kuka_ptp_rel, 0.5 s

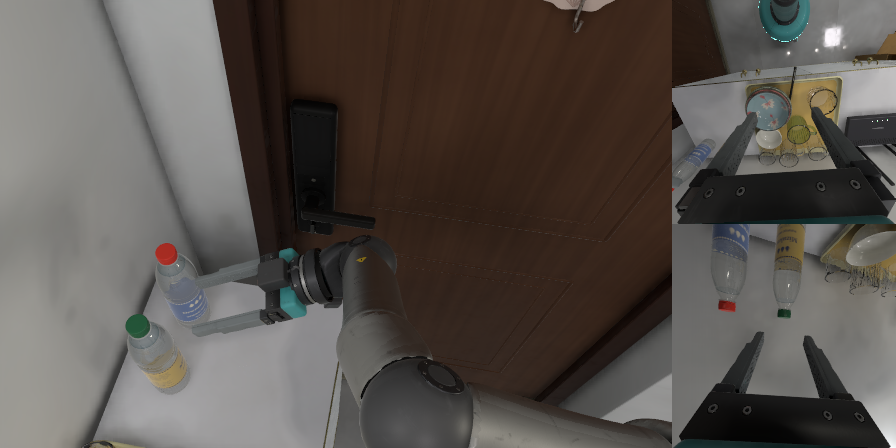R joints 114 -7 127 103 139 82 54, 557 -333 276, 90 23 -37, -24 97 0, 58. L joints 102 11 -83 85 101 -100 75, 399 -40 299, 0 0 -100, 0 100 0, 80. Torso joints 395. Camera 347 -46 949, 8 -55 -83, -99 -17 2

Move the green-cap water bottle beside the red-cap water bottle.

END
